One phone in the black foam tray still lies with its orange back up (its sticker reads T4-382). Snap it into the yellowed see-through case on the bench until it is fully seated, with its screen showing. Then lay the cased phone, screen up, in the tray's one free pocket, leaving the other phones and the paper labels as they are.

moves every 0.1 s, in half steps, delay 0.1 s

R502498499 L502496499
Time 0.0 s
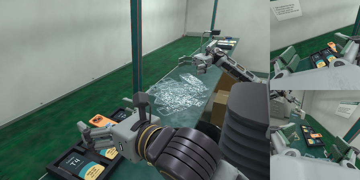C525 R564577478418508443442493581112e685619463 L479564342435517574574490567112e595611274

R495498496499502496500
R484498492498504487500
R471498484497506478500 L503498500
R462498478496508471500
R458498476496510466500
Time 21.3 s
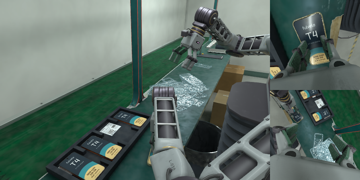C525 R548567457452587484470501595104e644563521 L521635397501600501597500474044e521582295

L502496499
L502476499503500500540
L502470499510500498540
R503494498501500502500 L504480495519500496540
L503490493527500493540
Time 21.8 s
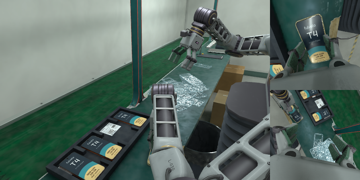C525 R547567457452586485470500595104e644563521 L521631396502600508597500474079e521580291

L501490494531500493525
L499492496533500491500
L499492496533500491500
L499490496529500492500
L500490497523500494500
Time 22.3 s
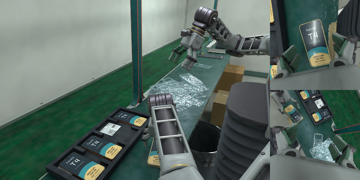C525 R547567457452586485470500595104e645563521 L521629395509593535597500474104e528573275

L502494499515500497500
hold
hold
L502498499
hold
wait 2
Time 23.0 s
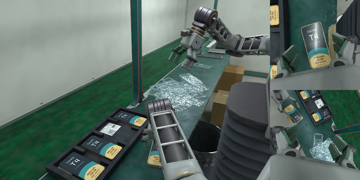C525 R547567457452586485470500595104e644563521 L521629395511590541597500474104e530571272

L503500498
hold
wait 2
L502510506500500500496
L504522512
L505526514
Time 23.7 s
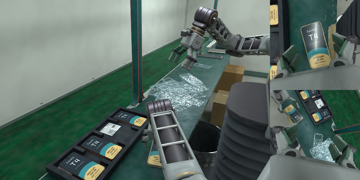C525 R547567457452586485470500595104e644563521 L522631396511590541597500474100e530573273

L505520511
L505514507
L502508503
hold
L503498500500502500500
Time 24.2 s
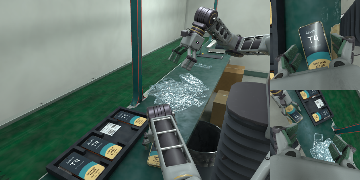C525 R547567457452586485470500595104e644563521 L522636398511590541597500474100e530576275

L502496499500502500468
hold
hold
L503498500
hold
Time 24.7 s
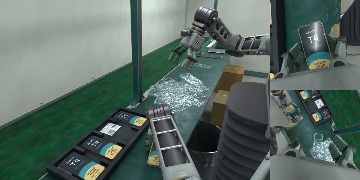C525 R547567457452586485470500595104e644563521 L522636398511590541596500473081e530576275

hold
hold
hold
L503472500500496500500
L501442502500490500500
L491418504498482501500
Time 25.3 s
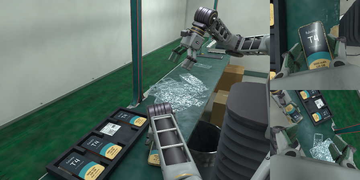C525 R547567457452586485470500595104e644563521 L522632398510590542597500476081e530575274

L483410510500474500500
L469426519500468500500
L457454526500466500500
L449474529501464502500
L446484528501464502500
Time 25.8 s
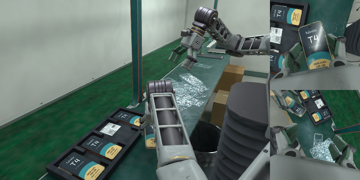C525 R547567457452586485470500595104e644563521 L512615403497591542600500506081e525574279

L448488530501464502500
L449488529501464502500
L449490529501462502500
L451492527501464502500
L452492526500464503500
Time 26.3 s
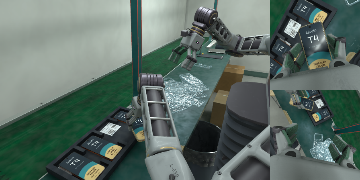C525 R547567457452586485470500595104e644563521 L498614411483591539592500539081e521579290

L454494525500464503500
L454496525501464502500
L456496524501464502500
L457498523501462502500
L457500523501464502500
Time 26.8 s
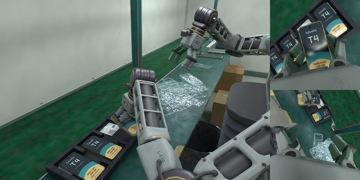C525 R547567457452586485470500595104e644563521 L485614418470590531573501568081e518583303

L456510524501464502500
L457518523501466502500
L465532520501470502500
L475540513501478502500
L489528505500488503500
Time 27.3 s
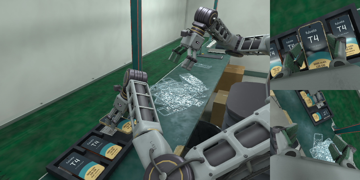C525 R547567457452586485470500595104e644563521 L474621424462590521550501587081e518587315

L497506500
L500496497500500500500
hold
L502498499
R502498499 L503506500
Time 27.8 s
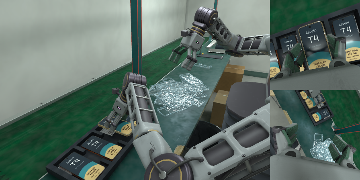C525 R547567457452586485470500595104e645563521 L474623424462590520549501587081e518587315

L501518502
L501528502
L503530500
L503524500
L502516499
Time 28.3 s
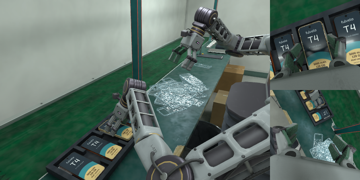C525 R547567457452586485470500595104e645563521 L474630424462590520549501587081e519589315

L502508499
L502504499
hold
hold
hold
L502500499500500503515
